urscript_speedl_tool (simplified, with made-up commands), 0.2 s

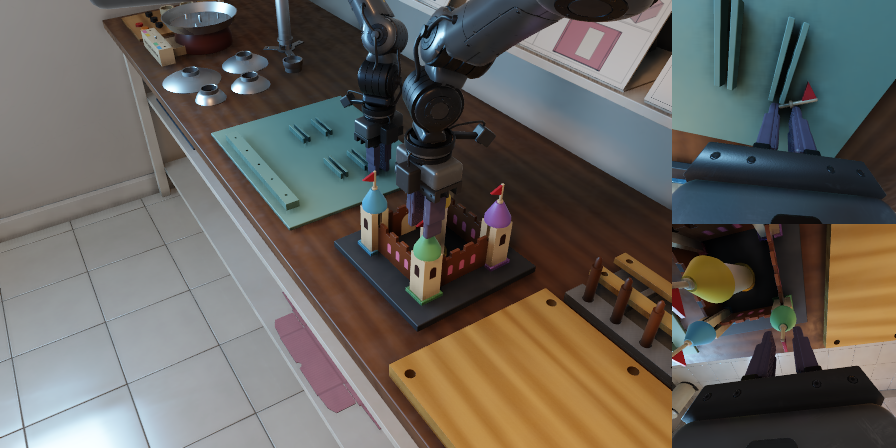R 112 578 740, 0 100 0, 52 0 -85, 27. L 64 726 1135, 0 100 0, 82 0 58, 17. Base. Camera 748, -2 61 79, 100 4 0

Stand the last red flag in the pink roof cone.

right: speedl(in_tool([0.000, 0.000, 0.000, 0.00, 0.00, 0.00]), a=5)
right: rq_move(181)
left: speedl(in_tool([-0.008, 0.007, -0.051, 0.00, 0.00, 0.00]), a=5)
left: rq_move(224)
set_base([0.000, 0.000, 0.00])
